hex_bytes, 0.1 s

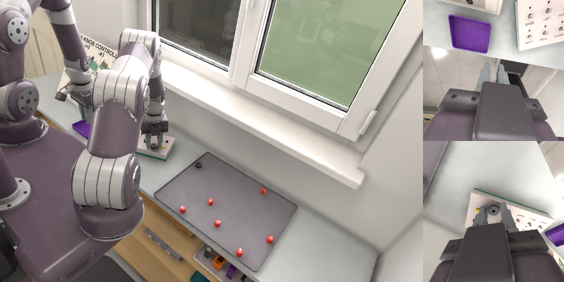R -126 705 811, 0 100 0, -95 0 -31, 32. L -375 646 855, 0 100 0, 79 0 -61, 18. Base. Camera 1507, 8 63 77, 99 -13 0

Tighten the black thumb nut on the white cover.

800800800800800800A6C800800800800800800CE2800800800
